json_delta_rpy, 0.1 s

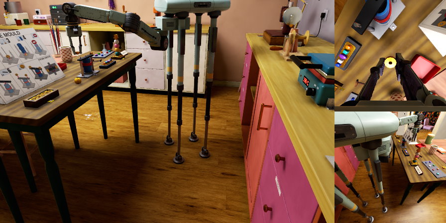R 790 130 991, 1 -1 -100, 97 22 0, 26. Base. Camera 648 1724 1285, -24 -87 -43, -96 27 -1

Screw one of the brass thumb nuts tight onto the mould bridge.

{"arm": {"position": {"x": -13.6, "y": 10.2, "z": 8.9}, "rotation": {"roll": 0.0, "pitch": 0.0, "yaw": 6.3}, "grip": 0.00}}
